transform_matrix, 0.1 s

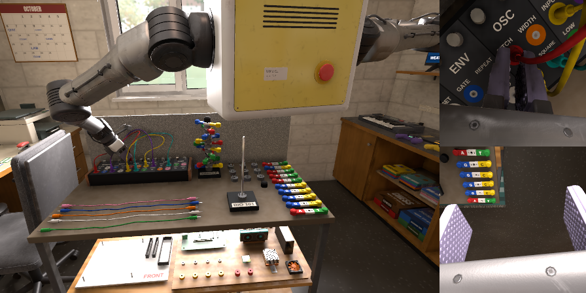R 366 -420 471, 0 0 -100, 0 -100 0, 94. L 547 454 108, 20 -46 -87, -88 -47 5, 10. Camera -514 268 528, 91 -23 -36, -25 -97 -1
right matrix: 1.000 0.001 0.000 0.366 0.001 -1.000 -0.001 -0.420 0.000 0.001 -1.000 0.471; gripper: 0.094
left matrix: 0.432 -0.880 0.199 0.547 -0.753 -0.473 -0.458 0.454 0.497 0.048 -0.866 0.108; gripper: 0.010

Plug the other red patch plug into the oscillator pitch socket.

right matrix: 1.000 0.002 0.000 0.366 0.002 -1.000 -0.001 -0.420 0.000 0.001 -1.000 0.471
left matrix: 0.433 -0.879 0.198 0.537 -0.753 -0.474 -0.457 0.455 0.496 0.049 -0.867 0.101; gripper: 0.000
